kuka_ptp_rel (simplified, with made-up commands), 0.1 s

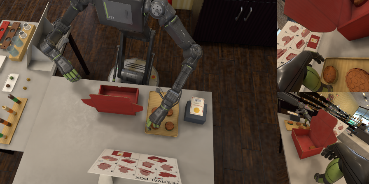R joints 16 40 -7 113 79 -76 -20, 428 -182 956, -3 32 -95, 63 74 23, 57, tips 15 11 124, 21 83 125, 4 83 125, -12 83 121, -27 85 109. L joints 26 51 -33 82 67 -40 -35, 558 352 825, 26 11 -96, -77 62 -14, 76, tips 15 -1 124, 23 -92 125, 6 -92 125, -10 -40 66, -21 -39 59. Torso joints 459. Base. Camera 917 401 2011, -41 -16 -90, -29 96 -4

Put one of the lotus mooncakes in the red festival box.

R: GRIP(57.0)
L: PTP_REL {A1 -0.10, A2 -0.53, A3 -0.17, A4 -1.00, A5 0.31, A6 0.60, A7 -0.94}
